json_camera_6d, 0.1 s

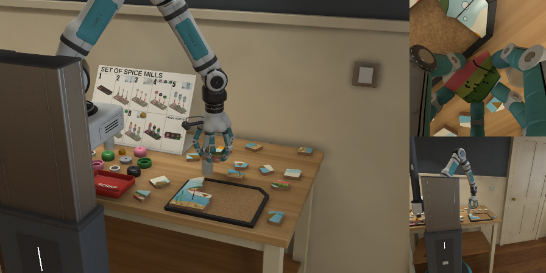R 31 55 1586, 1 91 41, 46 -37 81, 45, tips 0 -35 147, 35 -12 146, 14 19 146, -19 26 146, -35 -11 146. Base. Camera 781, -1 -92 -40
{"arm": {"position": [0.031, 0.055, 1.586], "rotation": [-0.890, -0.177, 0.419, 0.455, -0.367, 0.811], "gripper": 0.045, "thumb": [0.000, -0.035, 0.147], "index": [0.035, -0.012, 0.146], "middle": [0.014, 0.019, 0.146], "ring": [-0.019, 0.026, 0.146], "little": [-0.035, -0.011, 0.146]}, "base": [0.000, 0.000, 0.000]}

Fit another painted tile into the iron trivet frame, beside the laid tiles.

{"arm": {"position": [0.022, 0.098, 1.544], "rotation": [-0.880, -0.180, 0.439, 0.475, -0.354, 0.806], "gripper": 0.031, "thumb": [0.000, -0.026, 0.144], "index": [0.024, -0.009, 0.142], "middle": [0.007, 0.010, 0.141], "ring": [-0.014, 0.017, 0.142], "little": [-0.023, -0.008, 0.142]}, "base": [0.000, 0.000, 0.000]}
